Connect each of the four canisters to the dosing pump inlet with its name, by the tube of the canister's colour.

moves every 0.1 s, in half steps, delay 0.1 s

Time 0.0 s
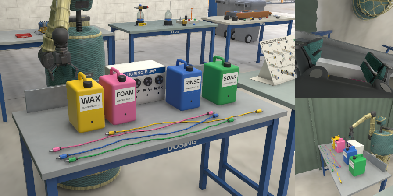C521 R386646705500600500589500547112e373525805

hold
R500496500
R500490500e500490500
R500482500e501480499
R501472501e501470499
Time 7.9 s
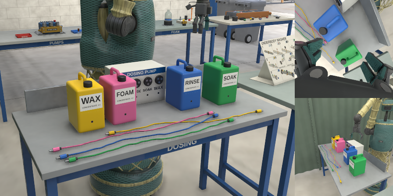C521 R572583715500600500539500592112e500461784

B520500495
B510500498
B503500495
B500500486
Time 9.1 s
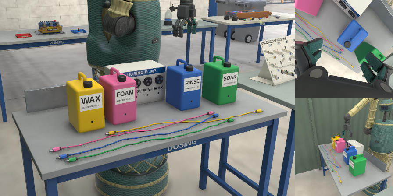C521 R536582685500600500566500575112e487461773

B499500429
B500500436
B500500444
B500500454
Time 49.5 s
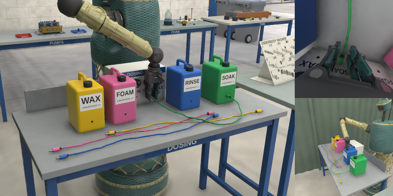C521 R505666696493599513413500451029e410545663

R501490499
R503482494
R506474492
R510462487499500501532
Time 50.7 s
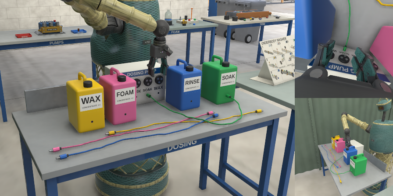C521 R513629693496600508413500451061e405527671

R545406511497500497500
R559418520497500497500
R576440528496500499500e569460510
R589462535494500497500
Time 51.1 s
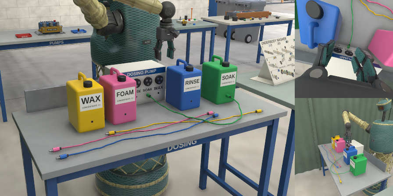C521 R524607697498600504413500451061e414514677

R593484539494500497500
R586500538
R562518528497498497500
R535530516
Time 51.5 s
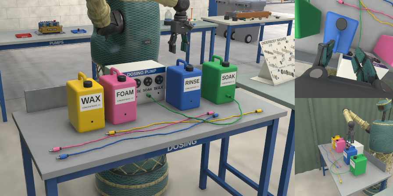C521 R543604705499600501413499451061e433509679

R511522506
R503508500
R500500500
hold
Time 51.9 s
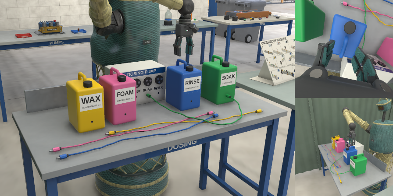C521 R546608706499600500413500450061e436510678

R500504500499500499495
R500518500
R499532501
R500540503
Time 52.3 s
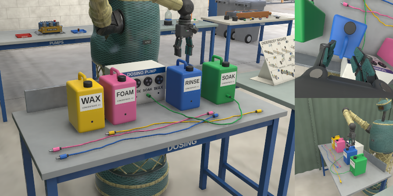C521 R546610706500600500413500450056e437511677

R500542503
R499540501
R499534501
R499520501
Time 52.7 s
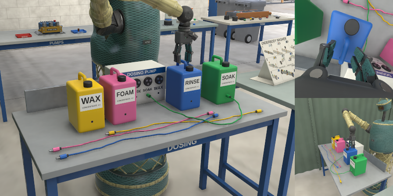C521 R546619706500600500413500450056e440513676

R500506503
hold
R501498501500500500484
R500500500
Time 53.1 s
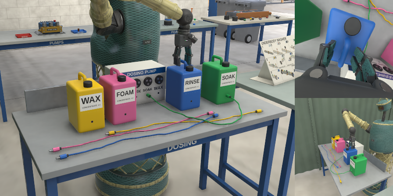C521 R545621706500600500413500450056e440514676

hold
hold
R501498501500500500461
hold
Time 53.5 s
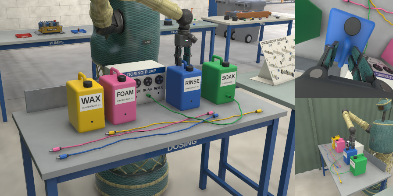C521 R545621706500600500413500450040e440514676

R500500500
hold
hold
hold
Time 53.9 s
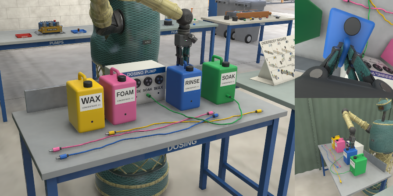C521 R545621706500600500413500450015e440514676

R510492504e506502500
R520484511e514498503
R533482518
R544484524
R540492523
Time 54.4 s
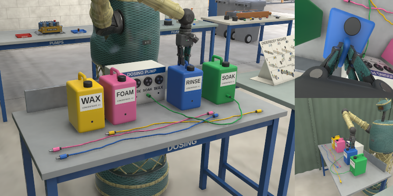C521 R549621708499600500413499451015e446513676

R528500517
hold
R507500504
hold
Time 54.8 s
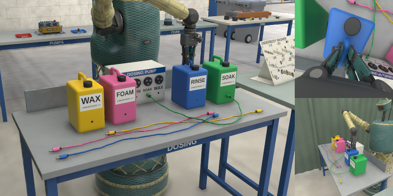C521 R553621711500600500413500451015e449514677

hold
R501500501500500500500
hold
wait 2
R501500501
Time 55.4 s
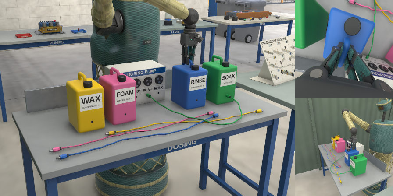C521 R553621711500600500413500451015e449514677

hold
hold
hold
R500500500500500500517
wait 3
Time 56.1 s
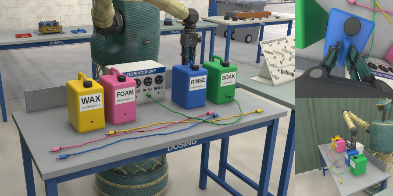C521 R553621711500600500413500451033e449514677

R501494501
R503474503500498500500
R508452500500500500524
R520442486500508500500
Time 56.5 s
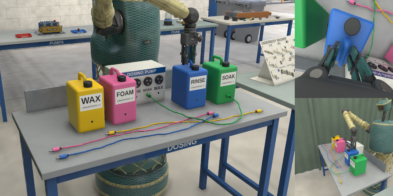C521 R554617711500600500413500450033e448512678

R535448467500516500500
R557468443501526501500
R571486426503534503500
R576496421504538501500
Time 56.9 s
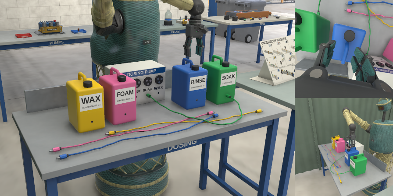C521 R561608704500600501408500461056e450510679

R578496422503538500500
R578494422501538499500
R578494422500538500500
R578496422501538501500
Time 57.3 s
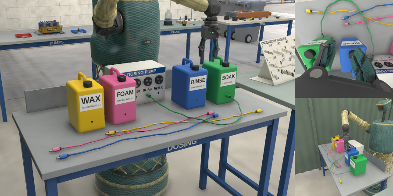C521 R580606685500600504400500492056e467515680

R579498424501536499500
R576504429501538499500
R573512441501538499500
R572528453501538499500
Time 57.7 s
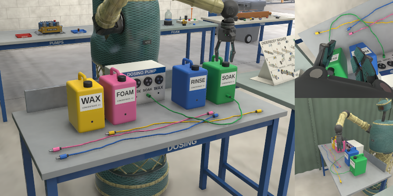C521 R597606669501600507402499520056e483522681

R571542469500538497500
R568556483500538497500
R564566499500538497500
R561580513500540497500
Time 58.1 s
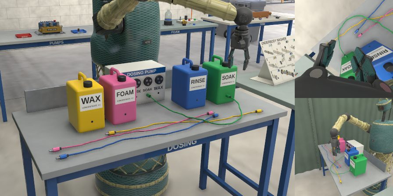C521 R611614663503600508410499543056e494530683

R558588524500538497500
R557594528503538497500
R555596530501538496500
R555596530500538497500
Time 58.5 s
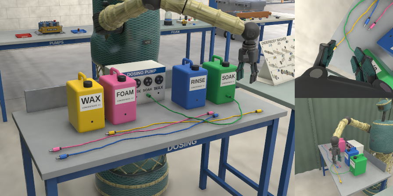C521 R625634668507599508429499570056e510543688

R555596530500536497500
R550594527500534497500
R540588523500532497500
R527574516501528496500
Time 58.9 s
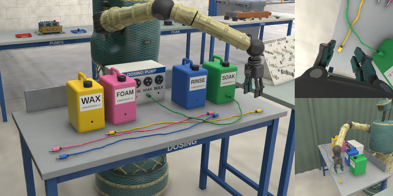C521 R635652673510599507447500585056e519553692

R514558508500522497500
R504532504499512499500
R500510503499504499500
hold
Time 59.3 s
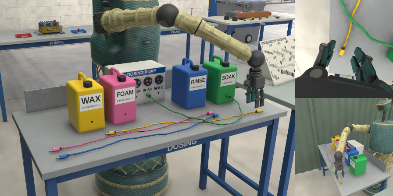C521 R639665675513599505461500592056e523560694

hold
R500516500500502500471
R500532500500504500500
R499536501500504500500
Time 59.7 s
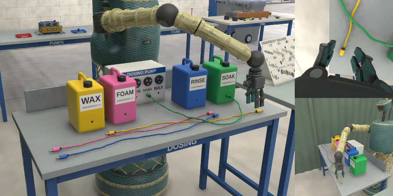C521 R639665675513599505462500593056e524561694

R499530501500504500500
R499526501
R500522500
R500514500
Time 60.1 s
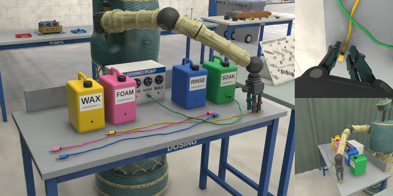C521 R639673675513599505465500594027e525566694

R500508500500500500496
R499506501
R499506501
R500504500
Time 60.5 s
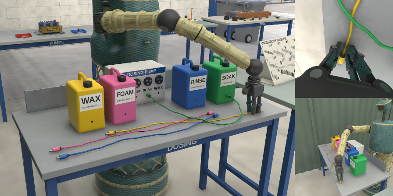C521 R639675675513599505465500594023e525567694

hold
R501500501500500500477
hold
hold
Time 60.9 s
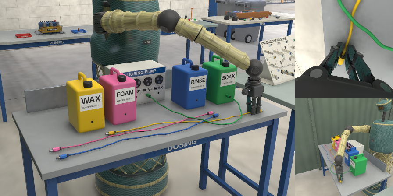C521 R639676675513599505465500594017e525567694

R499500501
hold
hold
hold
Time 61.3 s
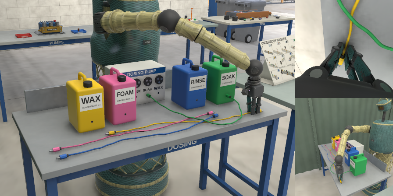C521 R639676675513599505465500594017e525567694

R500476500500494500500
R500452500500486500500
R494424497500478500500
R486414494500472500500
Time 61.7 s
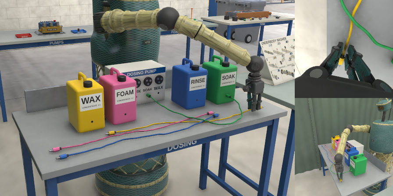C521 R639667675512599506456500590017e523562693

R462424482500466500500e458448475
R436448470500464500500e439454462
R414472459503466500500e425464451
R402490453501468501500e418476446
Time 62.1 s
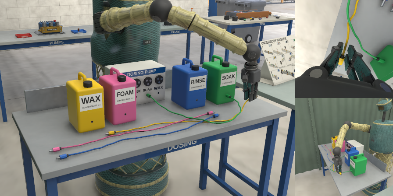C521 R626654669511599509435501576017e510551685

R400498453501468501500e416484448
R400500456501468501500
R400502456500468503500
R400500453500470503500
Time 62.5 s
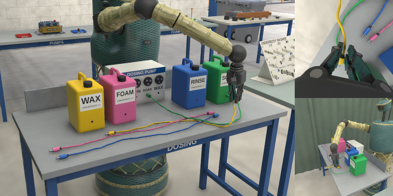C521 R607654660509599511420501560017e496549677

R400500453501470501500
R400500453500468500500
R401500455500468500500
R402498456501470501500
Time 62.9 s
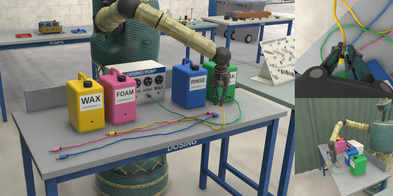C521 R583654649506599512407501537017e473547666

R400500459500468503500
R400502468499466501500
R404502489500464500500
R411502513501464501500
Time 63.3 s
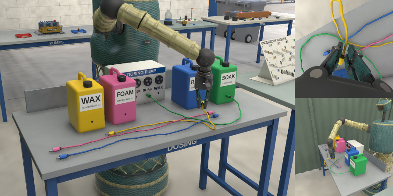C521 R564654642503599513401501515017e459547663

R421502540500464503500
R434502567500464503500
R446504588500464500500
R456504598500466500500
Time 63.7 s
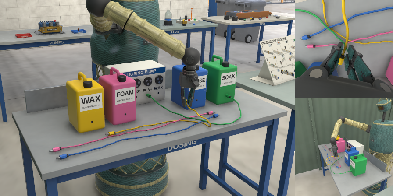C521 R547655652499599513401500488017e443544662

R461506602501468501500
R465506603501468501500
R465508603501468501500
R463512602501470501500
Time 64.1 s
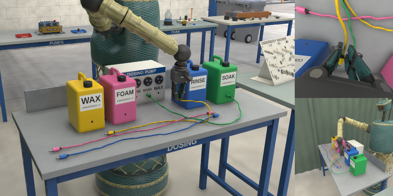C521 R538657674496599511407500463017e437539663

R462520595501480501500
R465530583501488501500
R470532567
R477530548
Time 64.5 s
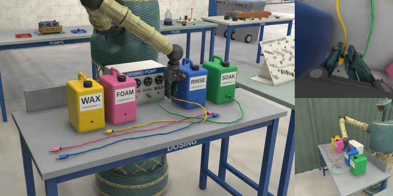C521 R528663694493599511413500450017e436537664

R489516525
hold
R501500499
hold
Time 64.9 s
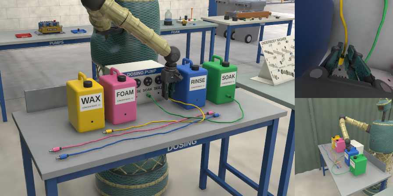C521 R527665698493599511413500451017e437538663

hold
hold
hold
hold
R490500510500498500500
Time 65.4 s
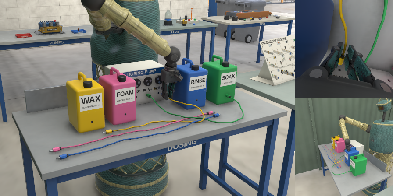C521 R527665697493599511413500451017e437538663

R480502517500496500500
R480502520
R487500516
R492500511
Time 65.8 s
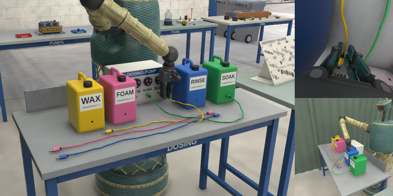C521 R523666701493599511414500449017e435537664

R494500511
R496500510
R494498511
R493500513
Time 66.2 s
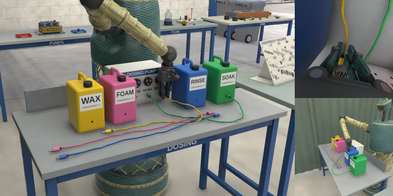C521 R522666702493599511414500449017e435537664

R490500518
R489500523504500501500
R489502520
R489502523506500503500
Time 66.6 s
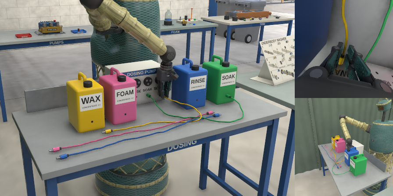C521 R521666704494599511414500449017e435536664

R486502525507500504500
R487502527
R486502528
hold
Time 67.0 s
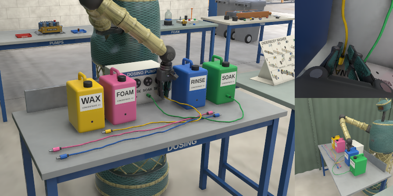C521 R521666705493599512414500449017e434536664

hold
hold
R496500510503498503500
R500500500501498501500
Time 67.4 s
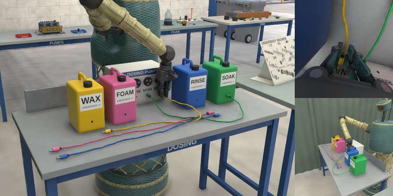C521 R520666705494599512414500449017e435536664

R503500497500500500500
hold
hold
R500500500500500500500
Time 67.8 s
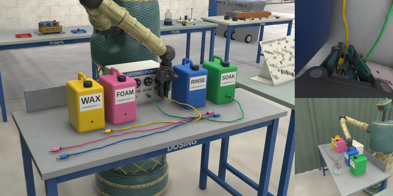C521 R521666705493599512414500449016e435536664

hold
hold
hold
R501500499500500500513
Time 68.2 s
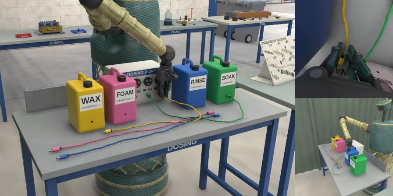C521 R521666705493599512414500449016e435536664

hold
hold
hold
hold
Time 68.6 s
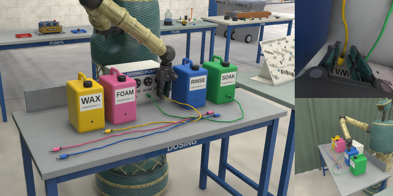C521 R521666704493599512414500449030e435536664

R501494501
R501486499
R504478493
R507470487500498500527
R507468467500492500500
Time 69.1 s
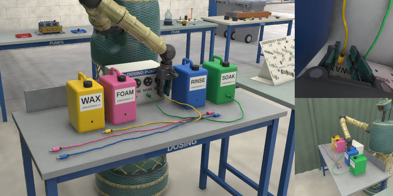C521 R521663704493599512414500449030e433535664

R504470442501484499500
R498478417501476499500
R494490401501470496500
R491496395503466497500
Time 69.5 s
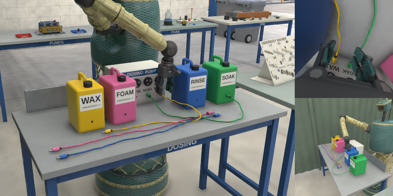C521 R522657692493599512420502440057e427535665

R490496394503464497500
R491496395503464497500
R490496397503466497500
R484498397503466497500
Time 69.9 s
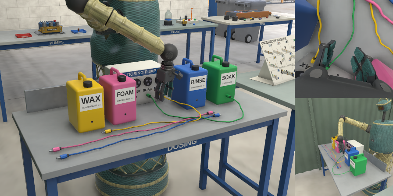C521 R521656669493599513439506421057e419541663

R479498400503464497500e479532493
R467498405503462497500e477530494
R457502412503464500500e473528496
R446502421503464500500e470522499
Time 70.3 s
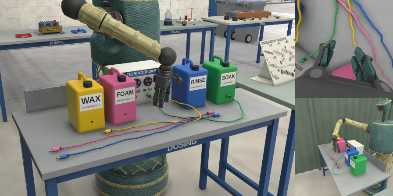C521 R516655647491599514463510408057e414548661

R435504427504464499500
R425506434504464499500
R416506439503464500500
R412506444503464500500
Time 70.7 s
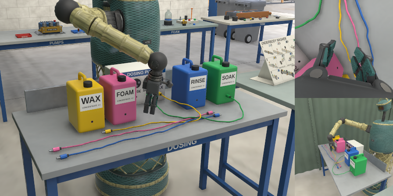C521 R502656630488598515489514402057e406553662

R411506445504464501500
R411506445504466501500
R411508445503466503500
R414514456503464503500
